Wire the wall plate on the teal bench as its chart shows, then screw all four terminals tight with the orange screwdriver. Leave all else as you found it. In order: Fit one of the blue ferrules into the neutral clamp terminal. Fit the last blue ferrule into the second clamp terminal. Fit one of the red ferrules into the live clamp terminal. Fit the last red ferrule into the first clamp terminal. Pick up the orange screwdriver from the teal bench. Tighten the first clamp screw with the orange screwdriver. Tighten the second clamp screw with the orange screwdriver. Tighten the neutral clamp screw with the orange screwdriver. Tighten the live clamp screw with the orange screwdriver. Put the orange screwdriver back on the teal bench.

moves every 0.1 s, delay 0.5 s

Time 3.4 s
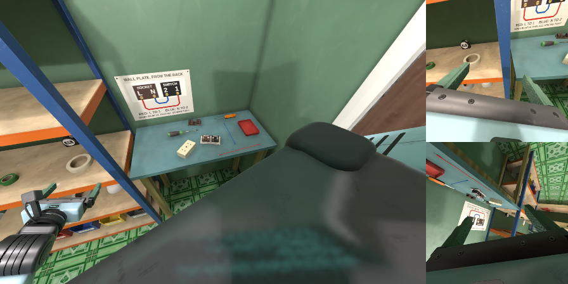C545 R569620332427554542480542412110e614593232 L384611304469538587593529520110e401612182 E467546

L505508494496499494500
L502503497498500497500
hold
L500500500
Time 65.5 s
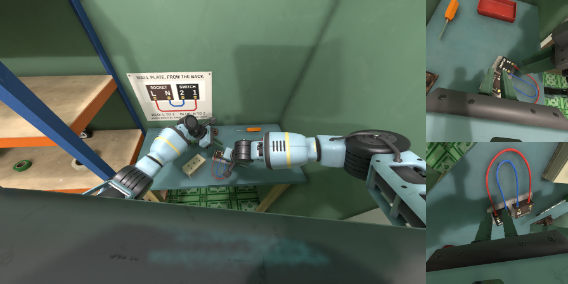C549 R521648343491591540407478528022e591564296 L511637363572569502502500400015e438599292 E505549

hold
hold
hold
R500501499
R500502499
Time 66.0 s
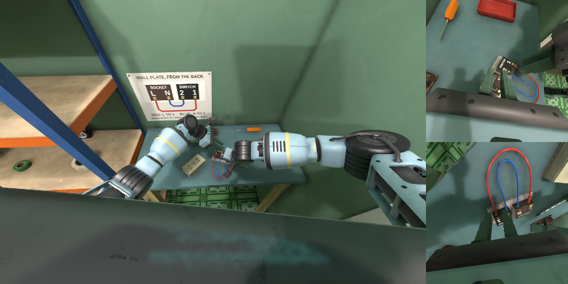C549 R521648343491591540407478528022e591564296 L511637363572569502502500400015e438599292 E505549

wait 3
Re502507497
Re505519491
Re507529487
Re506531485
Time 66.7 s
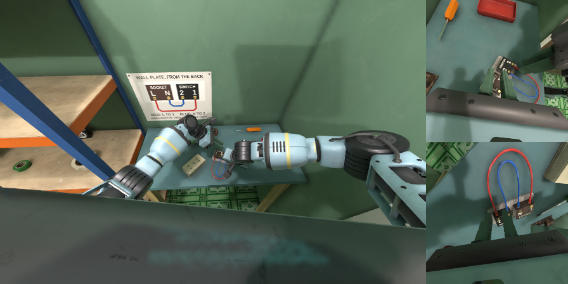C549 R521648343491591540407478528022e591564296 L511637363572569501502500400015e438599292 E505549

R500501499e503531484
Re501530483
Re498530482
Re496530482
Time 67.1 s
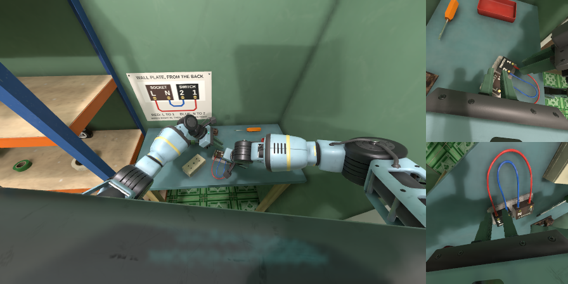C549 R521648343491591540407478528022e592568295 L511637363572569501502500400015e438599292 E505549

R500501500e493529482
Re491529481
R500501500500499500500e489527481
Re486526481
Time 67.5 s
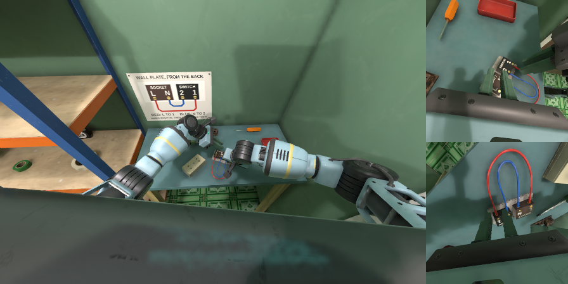C549 R521648343491591540407478528022e594581288 L511637363572569501502500400015e438599292 E505549

Re484525480
Re481524480
Re480522481
R499501499e478521481
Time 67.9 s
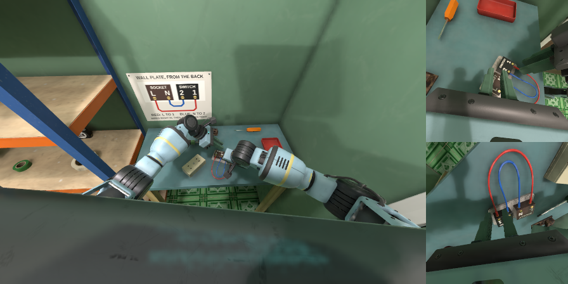C549 R521648343491591540407478528022e591594280 L511637363572569501502500400015e438599292 E505549

Re475520481
Re473517481
R500500500500500500500e471515481
R500500500e470513482
